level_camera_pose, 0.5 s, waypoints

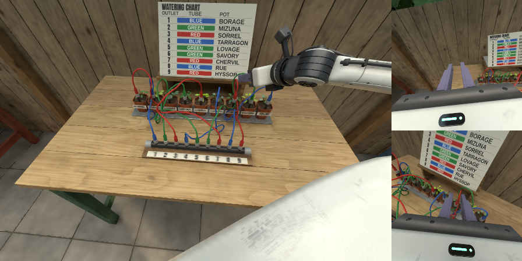R 177 314 521, -25 56 79, 95 -3 32, 24. L -465 67 400, 0 36 93, 100 0 1, 24. Base. Head -25 49. Camera 572, 0 76 65, 100 0 0
R544578380475556579595497532024 L384517350500536593600500501024 B500500500 E500500

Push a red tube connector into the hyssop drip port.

R540573374444548567573490568024 L384517350499536593600500501024
